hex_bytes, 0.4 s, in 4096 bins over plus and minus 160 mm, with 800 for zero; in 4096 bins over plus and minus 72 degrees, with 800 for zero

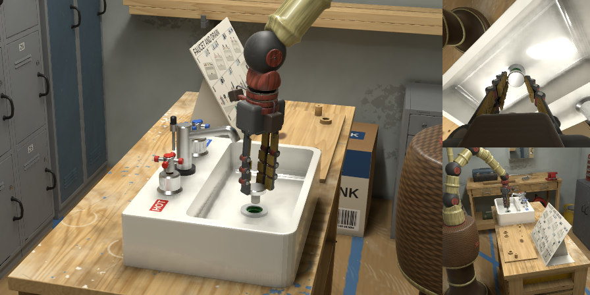R 83 634 1395, -3 100 4, -76 0 -65, 42. Base. Camera 1606, 1 37 93, 100 -2 0

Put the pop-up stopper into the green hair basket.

7F27FD8437EF7F7800B93800800800
